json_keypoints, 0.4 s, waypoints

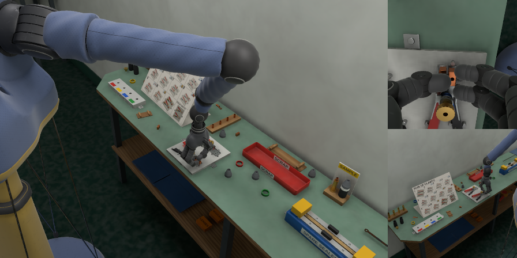R 358 -656 35, -1 0 -100, -76 65 1, 3, tips 0 -13 158, 15 12 160, -15 12 160. Base. Camera -801 -862 1163, 77 15 -63, 21 -98 2
{"arm": {"points": [359.0, -656.1, 154.5, 366.7, -662.9, 34.4, 349.6, -648.2, 34.6], "thumb": [0.0, -13.3, 158.0], "index": [15.2, 11.7, 160.5], "middle": [-15.2, 11.8, 160.3]}, "base": [0.0, 0.0, 0.000]}

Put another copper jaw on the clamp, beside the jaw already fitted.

{"arm": {"points": [358.9, -656.0, 154.8, 367.3, -663.5, 34.7, 348.8, -647.6, 34.9], "thumb": [0.0, -15.3, 158.0], "index": [15.2, 13.7, 160.5], "middle": [-15.2, 13.8, 160.3]}, "base": [-0.3, -0.4, -0.001]}
